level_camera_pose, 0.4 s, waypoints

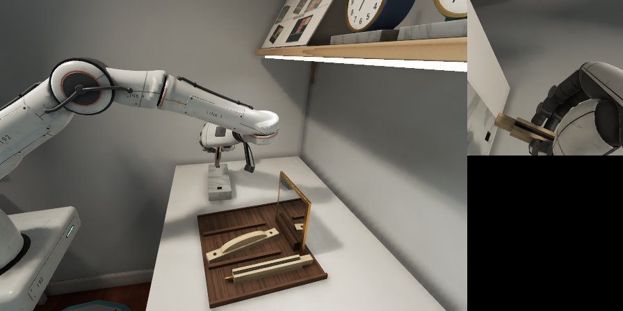R -68 334 795, -4 58 81, -98 -16 7, 16, tips 21 45 176, 34 82 178, 9 83 177, -15 61 79, -31 59 72. Base. Camera 1291, -1 42 91, 100 2 0
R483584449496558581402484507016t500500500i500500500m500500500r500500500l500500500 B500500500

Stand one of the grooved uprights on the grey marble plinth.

R480585461492536593400498493001t503525492i497487495m499488494r500501500l501499500
